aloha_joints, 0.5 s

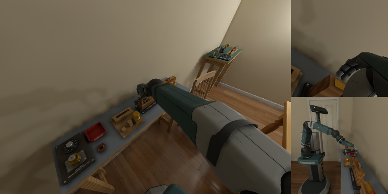R joints -70 15 94 22 -6, 264 591 168, 13 17 -98, 25 95 20, 58, tips 16 10 125, 21 83 125, 4 83 125. Torso joints 479. Base. Head 50 43. Camera -7 236 586, 47 56 -68, 77 -64 0
[-1.220, 0.268, 1.634, 0.387, -0.111, 0.61, 0.016, 0.010, 0.125, 0.021, 0.083, 0.125, 0.004, 0.083, 0.125, 0.479, 0.000, 0.000, 0.000, 0.872, 0.750]

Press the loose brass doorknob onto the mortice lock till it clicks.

[-1.304, 0.270, 1.705, 0.491, -0.008, 0.60, 0.016, 0.010, 0.124, 0.021, 0.083, 0.125, 0.004, 0.083, 0.125, 0.479, 0.000, 0.000, 0.000, 0.869, 0.750]
